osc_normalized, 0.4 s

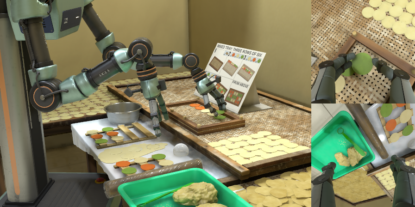R 452 -260 228, 20 0 -98, 0 100 0, 126, tips 0 -75 146, 12 74 147, -12 74 147. L 642 241 118, 47 -15 -87, -47 -88 -10, 42, tips 0 30 145, 12 -26 146, -12 -34 147. Base. Camera 599 -1537 653, -12 96 -27, 99 11 -5

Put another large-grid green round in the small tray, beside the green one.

[0.000, 0.000, 0.000, 0.000, 0.000, 0.000, -1.00, 0.000, 0.000, 0.000, 0.000, 0.000, 0.000, 0.000, 0.000, 0.000, 0.180, 0.018, -0.119, 0.003, -0.002, 0.007, 0.56, 0.000, 0.000, 0.000, 0.000, 0.000, 0.000, 0.000, 0.000, 0.000, 0.000, 0.000, 0.000]
